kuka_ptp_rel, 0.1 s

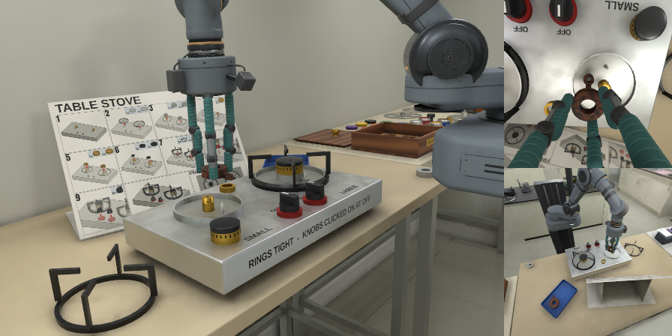R joints -48 17 30 97 -16 61 -32, 495 314 146, 1 0 -100, -72 69 0, 45. Torso joints 800. Camera -94 811 356, 68 -69 -27, -72 -69 -5

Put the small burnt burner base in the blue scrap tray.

PTP_REL {A1 1.42, A2 1.67, A3 -1.02, A4 0.34, A5 -0.20, A6 0.96, A7 -4.51}
GRIP(35.3)
